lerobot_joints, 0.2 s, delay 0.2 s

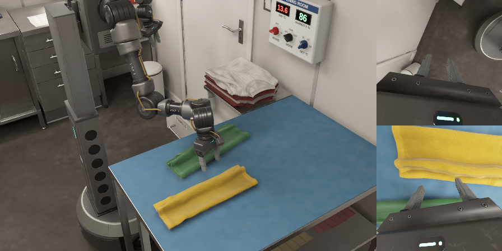R joints 1 21 52 87 63 -100 -47, 213 -701 913, 6 -16 -99, -93 -37 0, 76. L joints 83 52 -118 117 -52 -31 77, 454 340 980, 26 0 -97, -91 -34 -24, 38. Torso joints 930. Base. Camera -402 -1751 1959, 36 73 -58, 88 -47 -4
{"right_j1.pos": 0.9, "right_j2.pos": 20.8, "right_j3.pos": 52.2, "right_j4.pos": 86.8, "right_j5.pos": 63.2, "right_j6.pos": -100.3, "right_j7.pos": -47.2, "right_grip.pos": 69, "left_j1.pos": 82.8, "left_j2.pos": 52.4, "left_j3.pos": -117.7, "left_j4.pos": 116.5, "left_j5.pos": -52.4, "left_j6.pos": -31.1, "left_j7.pos": 76.7, "left_grip.pos": 35, "t1.pos": 930.0, "forward.pos": 0.0, "left.pos": 0.0, "turn_left.pos": 0.0}

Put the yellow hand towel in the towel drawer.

{"right_j1.pos": 7.2, "right_j2.pos": 26.7, "right_j3.pos": 64.6, "right_j4.pos": 70.0, "right_j5.pos": 60.3, "right_j6.pos": -93.0, "right_j7.pos": -46.7, "right_grip.pos": 69, "left_j1.pos": 82.8, "left_j2.pos": 52.4, "left_j3.pos": -117.7, "left_j4.pos": 116.5, "left_j5.pos": -52.4, "left_j6.pos": -31.1, "left_j7.pos": 76.8, "left_grip.pos": 35, "t1.pos": 930.0, "forward.pos": 0.0, "left.pos": 0.0, "turn_left.pos": 0.0}
